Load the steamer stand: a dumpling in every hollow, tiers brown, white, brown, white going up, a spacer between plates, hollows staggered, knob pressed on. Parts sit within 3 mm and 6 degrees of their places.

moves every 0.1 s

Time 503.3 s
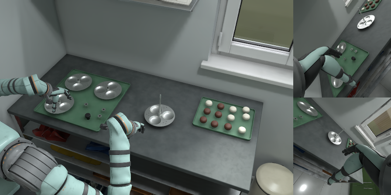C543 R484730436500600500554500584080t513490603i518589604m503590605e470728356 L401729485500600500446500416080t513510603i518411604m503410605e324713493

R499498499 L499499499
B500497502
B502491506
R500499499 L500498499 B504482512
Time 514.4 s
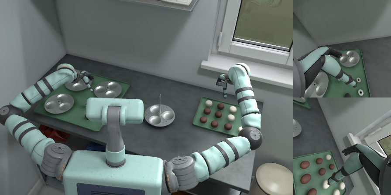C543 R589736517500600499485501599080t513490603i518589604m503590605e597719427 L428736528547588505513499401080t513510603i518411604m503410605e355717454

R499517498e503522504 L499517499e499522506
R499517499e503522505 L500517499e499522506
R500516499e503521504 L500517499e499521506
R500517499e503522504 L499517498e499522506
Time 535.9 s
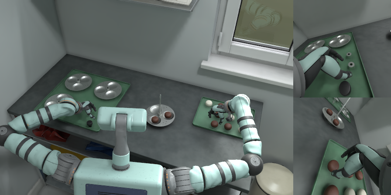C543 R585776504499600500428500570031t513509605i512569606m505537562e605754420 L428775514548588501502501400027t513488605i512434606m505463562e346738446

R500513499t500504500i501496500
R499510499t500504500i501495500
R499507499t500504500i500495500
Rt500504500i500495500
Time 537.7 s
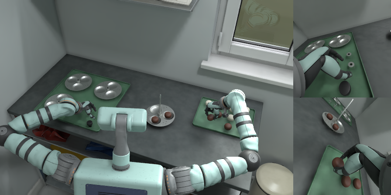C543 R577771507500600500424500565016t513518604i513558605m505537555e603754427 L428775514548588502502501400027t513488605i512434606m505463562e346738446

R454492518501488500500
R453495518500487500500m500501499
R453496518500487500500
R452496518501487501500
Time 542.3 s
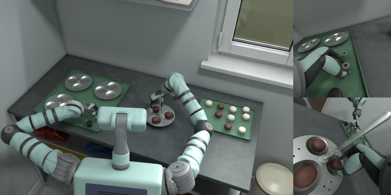C543 R509775528500600500400500498021t512515604i513560605m505538555e564761472 L433783517548588501502500400014t513480605i513443606m505463562e348747453

R505478499500501500500t500492500i500510500m500499503 L501504498t500496500i501507500
R513477501500503500500t500491500i500512500m500500505 Lt500495500i501507500
R528485504500509500500m500500505 L500499499t500495500
R544495507500515500500m500500504 Lt500496499i500505498
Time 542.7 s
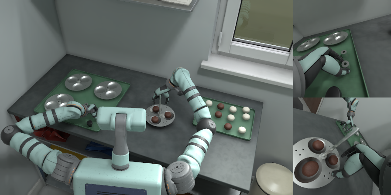C543 R518768530500600500400500508035t512507604i513572605m505537560e567755471 L433784517549587501502500400010t513478605i513447606m505463562e348747453

R551501508500517500500m500499503 Lt500492498i501509497m500500498
R552502508501518500500 Lt501489497i502512496m500500497
R552503508501519500500m500500501e517505488 Li502511496
R552502508500519500500 Lt501487496i502512496m500500497
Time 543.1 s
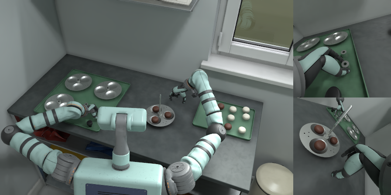C543 R541770534499600500407499536036t512506604i513572605m505536562e577757465 L433784517548588501502500400009t513478605i513449605m505463560e348747453

R552503508500518499500 L500496499
R552503508500518499500 L500493499t500488497m500500497
R552502508500519500500 L502484499
R551502508500519500500 L506474499
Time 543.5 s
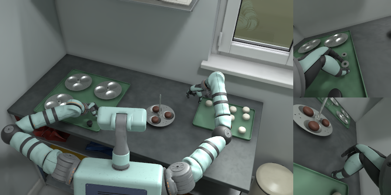C543 R564772539499600500421499561036t512505604i513572605m505537562e582756460 L434779517548588501502500400009t513477605i513449605m505463557e348746454

R550503508501518499500 L517469499t501488497m500500498
R545503507501516499500 L530468499
R535502505500513499500 L539471499
R524500503500509499500 L544474499m500500498
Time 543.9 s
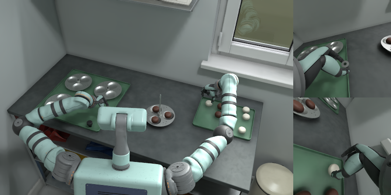C543 R582774542499600500436500577036t512505604i513572605m505537562e583753459 L448766517548588501502500400009t513477605i513449605m505463555e356747466

R512499501 L546475499
R503498499501502499500 L546476498
L546476498
R499498498500500500500 L545476498
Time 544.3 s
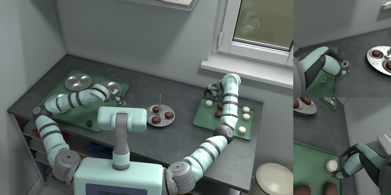C543 R584773543500600500438500579036t512505604i513572605m505537562e584753459 L468756518548588501502500400009t513477605i513449605m505463554e375743481

L545476498
L545476499
L545476499
L545476498
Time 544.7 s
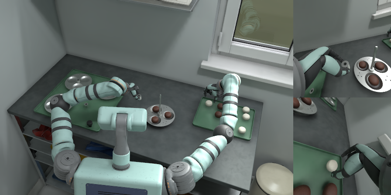C543 R584774543500600500438500578036t512505604i513572605m505537562e583753459 L489746518548588501501500400009t513477605i513449605m505463554e395735489

R498498498 L542477498
L537479499
L528484500
L519488500
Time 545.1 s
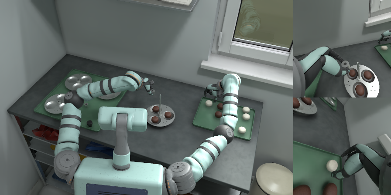C543 R584774543500600500438500578036t512505604i513572605m505537562e583753459 L504739518548588501501500400009t513477605i513449605m505463554e413728490

L509493499
hold
hold
hold
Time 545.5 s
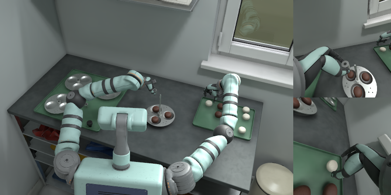C543 R584774543500600500438500578036t512505604i513572605m505537562e583753459 L506738518548588501502500400009t513477605i513449605m505463554e415727490

Lt502487497m500499499
L499498499
hold
hold
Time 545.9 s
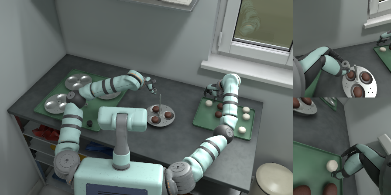C543 R584774543500600500438500578036t512505604i513572605m505537562e583753459 L506738518548588501502500400009t514477605i513449605m505462553e415727490

hold
hold
R498498498
R497498498 L498498499
R497498498
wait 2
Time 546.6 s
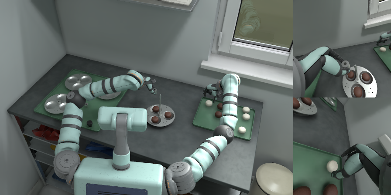C543 R584774543500600500438500578036t512505604i513572605m505537562e583753459 L506738518548588501502500400009t514477605i513449605m505462553e415727490

L510498498
L519499498
R499498498 L517502498
L509505498
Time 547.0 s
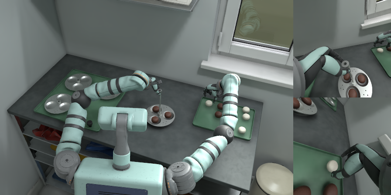C543 R584774543500600500438500578036t512505604i513572605m505537562e583753459 L513739518548588501502500400009t514477605i513449605m505462553e421727489

L502505499
L499506499
L499506498
L499507498
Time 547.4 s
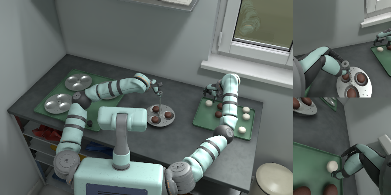C543 R584774543500600500438500578036t512505604i513572605m505537562e583753459 L513742518548588501502500400009t514477605i513449605m505462553e421729490

L499511499
L499516499
L498526499
L498535499
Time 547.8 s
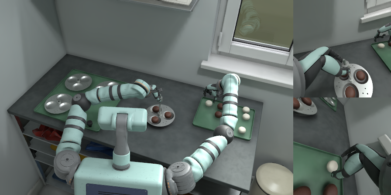C543 R584774543500600500438500578036t512505604i513572605m505537562e583753459 L513753518548588501502500400009t514477605i513449605m505462553e420733491

L499539499
L499539499
L499533499
L499527498
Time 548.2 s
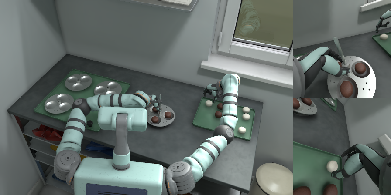C543 R584774543500600500438500578036t512505604i513572605m505537562e583753459 L513769518548588501502500400009t514477605i513449605m505462553e418744493

L498518499
L499510499
L499504499
hold
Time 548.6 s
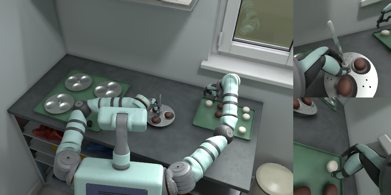C543 R584774543500600500438500578036t512505604i513572605m505537562e583753459 L513774518548588501502500400009t514477605i513449605m505462553e418747494

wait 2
L499499499t500494499i500506499
Lt501500500i500501500
L499498499t500501500i500499500
L498496499t500501500i500499500
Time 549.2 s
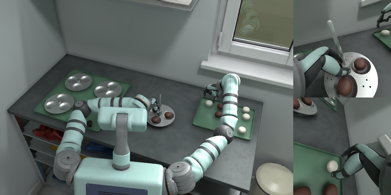C543 R584774543500600500438500578036t512505604i513572605m505537562e583753459 L513774518548588501502500400012t514479605i513447606m505462553e418748494

L497494499t500502500i500498500
L494492499t500503500i500497500
L487489499t499507499i500490499m500501504
L478486500t499509499i500488499m500501503
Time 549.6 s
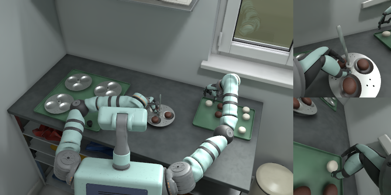C543 R584774543500600500438500578036t512505604i513572605m505537562e583753459 L509770518548588501502500400019t514484605i513441605m505463555e415746493

L468486505500501500500t499506500m500500505
L460488513500503500500i500495500m500500505
L458494521500505500500m500500505
L459499528500505501500m500501504
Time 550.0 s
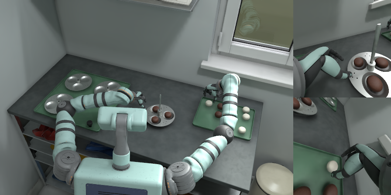C543 R584773543500600500438500578036t512505604i513572605m505537562e583753459 L492767525548588499496501400027t513488605i513434605m505463560e400746492

L460501531499506501500
L459501531500506500500
L459501531500506500500
L460502531500506500500
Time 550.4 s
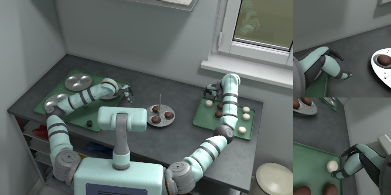C543 R584773543500600500438500578036t512505604i513572605m505537562e583753459 L474768539548588493487500401027t513488605i513434605m505464562e386751488

L460502531500506500500
L460502531501506500500
L460501531501506500500
L460502530500506500500
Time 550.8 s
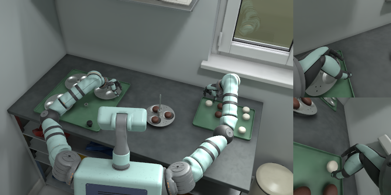C543 R584773543500600500438500578036t512505604i513572605m505537562e583753459 L456770553547588489478500403027t513488605i513434605m505464562e380754485

L460502530500506500500
L460501530501506500500
L463501529501505501500
L467502526501505501500
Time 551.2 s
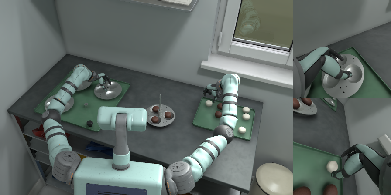C543 R583773543500600500438500578036t512505604i513572605m505537562e583753459 L439771566546588485469500405027t513488605i513434605m505464562e381756486

L474501520501504501500
L482500513
R499498498 L491499505500501501500
hold
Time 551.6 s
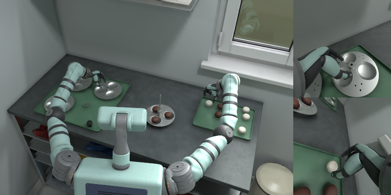C543 R583773543500600500438500578036t512505604i513572605m505537562e583753459 L432772571545588483466500406027t513488605i513434605m505464562e386754488

hold
hold
hold
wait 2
L501498498
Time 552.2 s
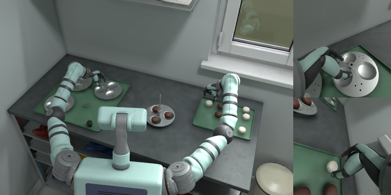C543 R583773543500600500438500578036t512505604i513572605m505537562e583753459 L432772571545588483466500406027t513488605i513434605m505464562e386754488

hold
hold
hold
L506503499t500495500i500505500
L513509500
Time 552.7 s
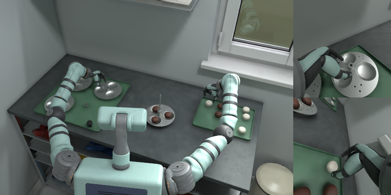C543 R583773543500600500438500578036t512505604i513572605m505537562e583753459 L434772571545588483466500406026t513487605i513435605m505464562e387754488

L514513500t500495500i500505500
L512515499t500495500i500505500
L507513498t500495500i500505500
L502509498t500495500i500505500
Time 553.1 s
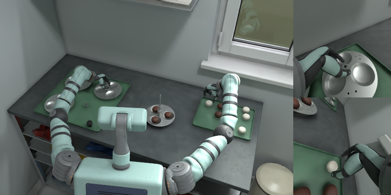C543 R584774543500600500438500578036t512505604i513572605m505537562e583753459 L439779572545588483466499406016t513481605i513441605m505464562e389758489

L500504498t500494500i500505500
Lt500494500i500505500
Lt500500499i500505500
Lt500498499i500502499
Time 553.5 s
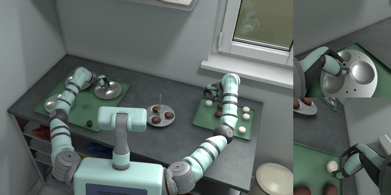C543 R584773543500600500438500578036t512505604i513572605m505537562e583753459 L439780572545588483466500406010t513478605i513446606m505464562e389759489

Lt500494498i501505498
Lt500488497i501508497m500500498
Lt500487497i501510497m500500497
Lt501489497
L499496498m500500497
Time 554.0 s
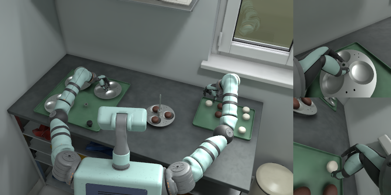C543 R583773543500600500438500578036t512505604i513572605m505537562e583753459 L439781572545588483466500406007t513475604i513447605m506464560e389759489

L500492498
L501482497m500500497
L504472494
L514466485
